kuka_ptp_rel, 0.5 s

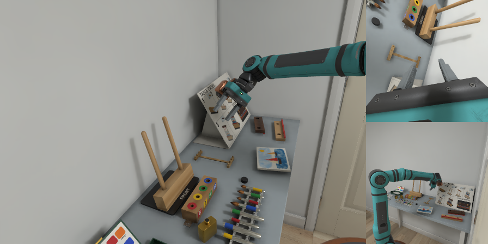R joints 26 -3 104 46 73 10, 666 -127 215, 45 55 -70, 56 44 70, 58. Camera 356 695 588, 47 -78 -42, -87 -48 -8

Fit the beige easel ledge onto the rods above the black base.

PTP_REL {A1 3.85, A2 -0.78, A3 1.08, A4 -4.39, A5 0.14, A6 -22.27}
